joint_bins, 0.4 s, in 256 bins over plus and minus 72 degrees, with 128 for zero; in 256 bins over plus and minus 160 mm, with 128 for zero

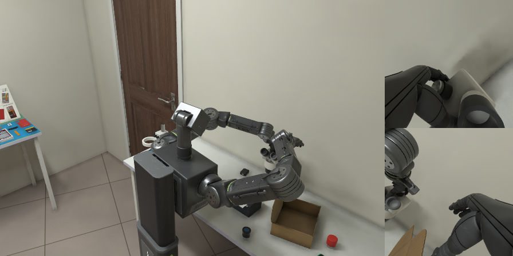R joints -9 125 30 123 84 -42 55, 502 -231 384, 34 6 -94, 92 17 34, 81, tips 13 -10 103, 18 89 104, 3 90 105, -11 90 102, -24 88 86. L joints 109 2 -108 67 77 -69 76, 633 -55 228, 1 0 -100, -100 -10 -1, 70, tips 13 1 104, 20 -81 105, 5 -81 105, -8 -36 47, -18 -35 43. Torso joints 684. Base. Camera -606 -900 1156, 55 69 -47, 78 -62 0

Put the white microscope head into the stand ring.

128 128 128 128 128 128 128 255 128 128 128 128 128 128 128 128 128 128 128 128 128 128 128 128 128 129 128 128 127 127 175 128 128 128 128 128 128 128 128 128 128 128 128 128 128 128 129 128 128 128
